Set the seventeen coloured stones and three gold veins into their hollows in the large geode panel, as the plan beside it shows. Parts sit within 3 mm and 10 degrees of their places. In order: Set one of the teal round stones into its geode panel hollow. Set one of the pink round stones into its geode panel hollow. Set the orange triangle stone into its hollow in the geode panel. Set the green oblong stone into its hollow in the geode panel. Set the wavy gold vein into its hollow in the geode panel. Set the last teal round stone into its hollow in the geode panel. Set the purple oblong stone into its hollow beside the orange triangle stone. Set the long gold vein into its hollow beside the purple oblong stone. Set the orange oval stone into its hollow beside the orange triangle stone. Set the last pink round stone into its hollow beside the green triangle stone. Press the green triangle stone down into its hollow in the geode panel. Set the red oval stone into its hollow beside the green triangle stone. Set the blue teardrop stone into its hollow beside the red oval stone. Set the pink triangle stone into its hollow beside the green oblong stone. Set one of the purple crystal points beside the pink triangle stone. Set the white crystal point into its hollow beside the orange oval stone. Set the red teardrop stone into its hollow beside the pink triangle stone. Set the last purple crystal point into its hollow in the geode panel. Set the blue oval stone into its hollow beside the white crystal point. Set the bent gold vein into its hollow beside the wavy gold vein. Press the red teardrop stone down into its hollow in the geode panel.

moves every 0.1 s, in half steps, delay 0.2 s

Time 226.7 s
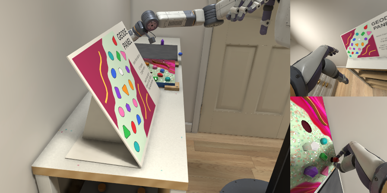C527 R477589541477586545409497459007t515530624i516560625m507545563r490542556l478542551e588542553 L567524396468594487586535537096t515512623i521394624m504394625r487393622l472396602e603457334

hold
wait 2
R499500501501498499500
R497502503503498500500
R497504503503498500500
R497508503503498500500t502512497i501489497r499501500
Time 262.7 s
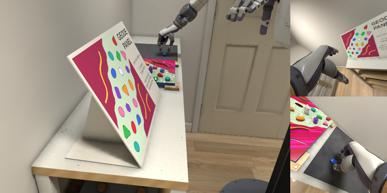C527 R533590571497600500401497511016t515525625i515568625m506543574r490540566l478539559e611480563 L567524395468594487586534537096t515512623i521394624m504394625r487393622l472396602e603457334

hold
R500502500500496500500
R500506500500490500500
R500512500500486500500
R500520500500486500500
R499522501
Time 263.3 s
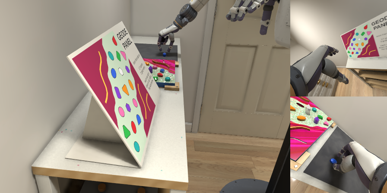C527 R533590571496600500400496508016t515525625i515568625m506543574r490540566l478539559e612481564 L567524395468594487586534537096t515512623i521394624m504394625r487393622l472396602e603457334

R499522501500496500500
R500516500
R500510500t500507499i500496500
hold
Ri500496500
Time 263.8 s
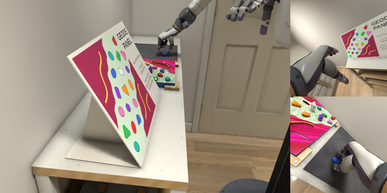C527 R532594571497600500400497501016t515525625i515568625m506543574r490540566l478539559e612486565 L567524396468594487586534537096t515512623i521394624m504394625r487393622l472396602e603457334

Rt500504500i500496500
Ri500496500
Rt500503500i500496500
Rt500502499i500498499
Rt500506498i501494498m500500498r500500498l501501499
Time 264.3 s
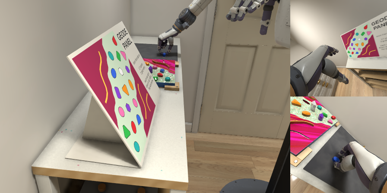C527 R532595571496600500400496501007t515532624i515563625m506543574r490540566l478539559e612486565 L567524395468594487586534537096t515512623i521394624m504394625r487393622l472396602e603457334

Rt501509497i502491497m500500497r500500497l501501497
R500492500t501509497
R500482500t501510497i501491497m500500497r500500497l501500497
R501458499m500500497r500500497
R498436496i501490497m500500497l500500498
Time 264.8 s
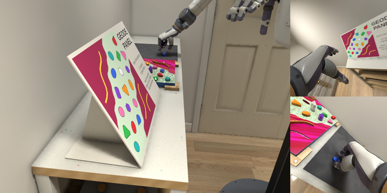C527 R532595571496600500400496501005t515533624i516562625m506543572r490540563l479540557e612486565 L567524396468594487586534537096t515512623i521394624m504394625r487393622l472396602e603457334

R491424486m500500497r500500497l500500498
R479428472500496500500m500500497l500500498
R459448442500492500500m500500497r500501497l500501498
R440472415500490500500
R424492395499488499500m500500497l500501498
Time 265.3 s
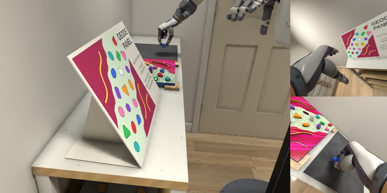C527 R531580569496600500400496500005t515533624i516562625m506544567r491540559l479540554e611473561 L567524395468594487586535537096t515512623i521394624m504394625r487393622l472396602e603457334

R416500385500488500500r499501499
R415500381500486500500
R415500378499486501500m500501499r499501499l500501499
R415498381499486501500
R415500381499486501500e395496442
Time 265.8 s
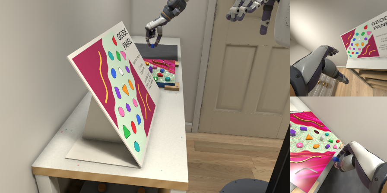C527 R513577543497600500401497490005t515533624i516562625m507544564r490541557l479541551e591467554 L567524396468594486586535537096t515512623i521394624m504394625r487393622l472396602e603457334

R421502386500488500500r500501499e399496435
R428510396500488500500e412506439
R446524421
R466540451499494501500
R484550479
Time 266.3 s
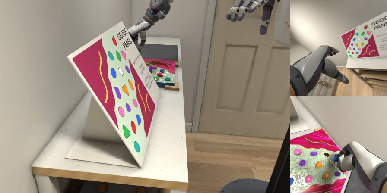C527 R493577515497600500402497479005t515533624i516562625m507545563r490542556l478542551e566466539 L567524395468594487586535537096t515512623i521394624m504394625r487393622l472396602e602457334

R496552496
R499538501
R501522501
R500508500
hold
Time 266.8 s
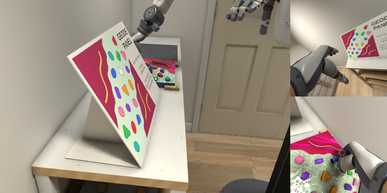C527 R489589508497600499403497477005t515533624i516562625m507545563r490543556l478542551e558477538 L567524396468594487586535537096t515512623i521394624m504394625r487393622l472396602e603457334

hold
hold
hold
hold
hold
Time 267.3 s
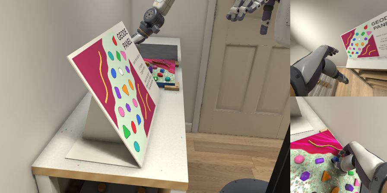C527 R489590508497600499403497477005t515533624i516562625m507545563r490543556l478542551e558478539 L567524396468594487586535537096t515512623i521394624m504394625r487393622l472396602e603457334

R501502501503500500500
R503506503
R503510503
R501510501
R500510500
hold
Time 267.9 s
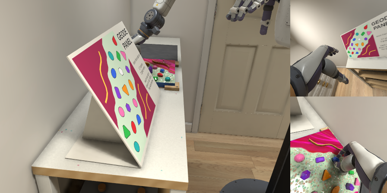C527 R489591509497600500403497477005t515533624i516562625m507545563r490543556l478542551e558478539 L567524395468594487586534537096t515512623i521394624m504394625r487393622l472396602e603457334

R500504500
R500502500
hold
hold
Rt501508498i501493498
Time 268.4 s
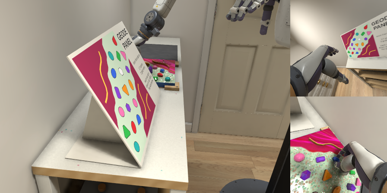C527 R489592509497600500403497477005t515533624i516562625m507545563r490543556l478542551e558480540 L567524395468594487586534537096t515512623i521394624m504394625r487393622l472396602e603457334

R500500500t500503499i500498499
Rt500499500i500501500
R500498500t500497500i500503500
R500492500t500496500i500503500
R500482500
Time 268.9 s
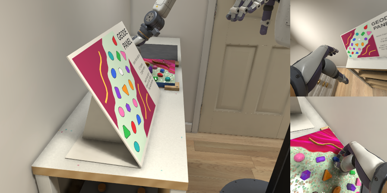C527 R489592509497600500403497477007t515532624i515563625m507545563r490543556l478542551e558480540 L567524395468594487586534537096t515512623i521394624m504394625r487393622l472396602e603457334

R500460500t500497500m500499504r500498502l500499501
R499442504501502499500t500504501i500497501m500499511r500498510l501497509
R498442523506500500500t500504501r500498510
R498456548510500501500i500496500
R497478582516498504500t500504499i500495499
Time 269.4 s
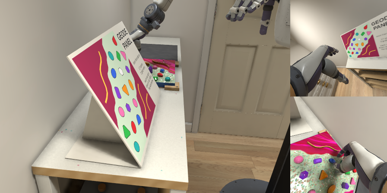C527 R489584509497600501403497477009t515530624i515565626m507543570r490540561l479539555e559473538 L567524396468594487586535537096t515512623i521394624m504394625r487393622l472396602e603457334

R493492612520498505500t500501500i500498500
R494502632524498506500
R494500637524498506500
R492500639526498508500
R492500639526496508500
